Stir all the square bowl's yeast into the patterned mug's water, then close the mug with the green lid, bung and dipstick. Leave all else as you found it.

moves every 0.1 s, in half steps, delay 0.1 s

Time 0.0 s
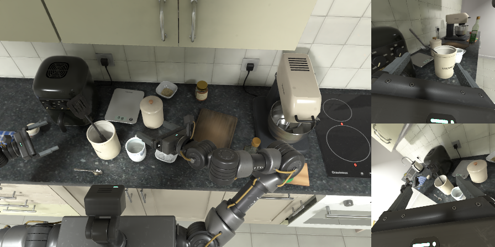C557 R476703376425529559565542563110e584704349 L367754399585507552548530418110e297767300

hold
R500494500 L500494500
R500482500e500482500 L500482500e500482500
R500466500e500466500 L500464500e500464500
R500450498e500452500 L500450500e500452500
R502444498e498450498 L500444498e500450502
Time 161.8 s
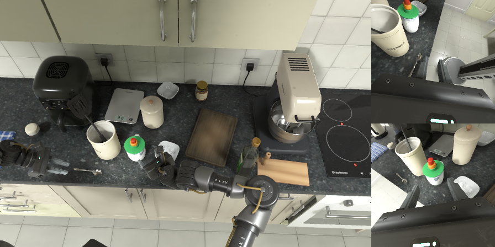C557 R467762380448556565578500563070e564710322 L389761364574567504505500400024e304718306

done
